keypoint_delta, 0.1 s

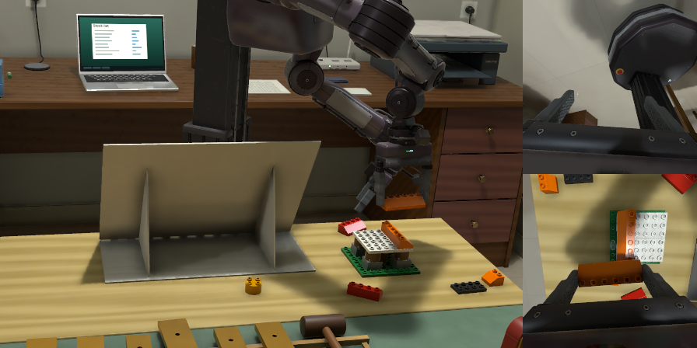R 341 612 1576, 7 98 -16, -94 1 -33, 95. L 335 829 2085, -50 87 -1, -17 -10 -98, 110. Base. Camera 1472, 2 34 94, 100 -6 0

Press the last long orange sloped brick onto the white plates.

R492497483480502456486500542 L500500500 B500500500
